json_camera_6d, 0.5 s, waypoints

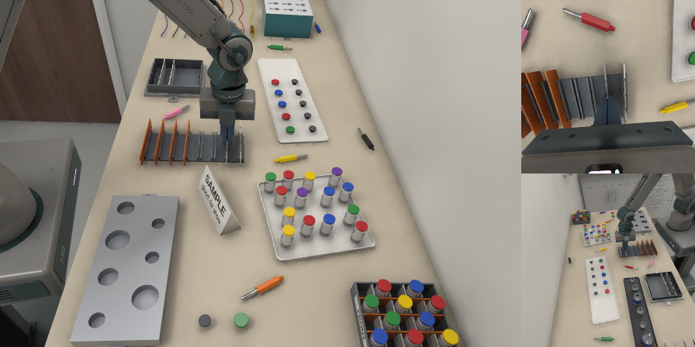R -75 -78 838, -8 68 72, 100 3 8, 1. Camera 587, 7 -69 -72
{"arm": {"position": [-0.075, -0.078, 0.838], "rotation": [-0.036, -0.728, 0.684, 0.996, 0.026, 0.081], "gripper": 0.001}}

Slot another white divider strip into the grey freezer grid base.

{"arm": {"position": [-0.092, -0.144, 0.828], "rotation": [-0.034, -0.738, 0.674, 0.997, 0.025, 0.078], "gripper": 0.000}}
